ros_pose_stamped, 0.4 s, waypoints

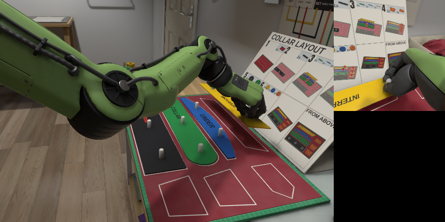R 531 -636 100, 42 -16 -89, -17 -98 10, 4, tips 15 38 124, 24 55 125, 6 58 125, -10 44 56. Base. Camera -101 -584 397, 86 24 -45, 28 -96 3
pose: {position: {x: 0.5314, y: -0.6355, z: 0.1003}, orientation: {x: 0.971, y: -0.071, z: 0.220, w: 0.065}}
gripper: {position: 0.0036}
thumb: {thumb_x: 0.0146, thumb_y: 0.0380, thumb_z: 0.1241}
index: {index_x: 0.0236, index_y: 0.0551, index_z: 0.1249}
middle: {middle_x: 0.0061, middle_y: 0.0579, middle_z: 0.1246}
ring: {ring_x: -0.0101, ring_y: 0.0435, ring_z: 0.0555}
base: {forward: 0.0000, left: 0.0000, turn_left: 0.000}

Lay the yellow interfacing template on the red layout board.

pose: {position: {x: 0.5341, y: -0.6393, z: 0.0895}, orientation: {x: 0.971, y: -0.073, z: 0.219, w: 0.056}}
gripper: {position: 0.0000}
thumb: {thumb_x: 0.0167, thumb_y: 0.0490, thumb_z: 0.1202}
index: {index_x: 0.0225, index_y: 0.0505, index_z: 0.1231}
middle: {middle_x: 0.0055, middle_y: 0.0527, middle_z: 0.1227}
ring: {ring_x: -0.0101, ring_y: 0.0436, ring_z: 0.0555}
